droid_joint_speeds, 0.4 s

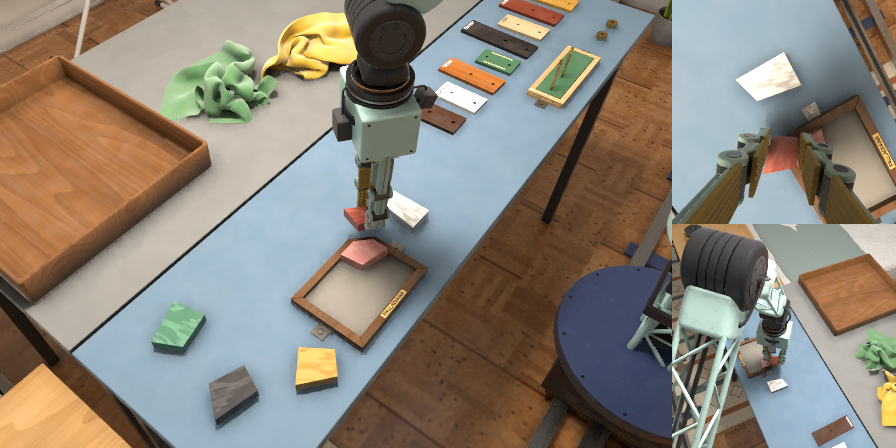R joints -45 44 108 -1 28 -5, 557 524 81, 0 -1 -100, -78 62 -1, 36. Torso joints 155. Camera 224 1064 799, 38 -51 -77, -80 -60 0

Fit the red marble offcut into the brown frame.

[-0.29, 0.06, -0.17, 0.01, 0.11, 1.54, 0.81, 0.000]
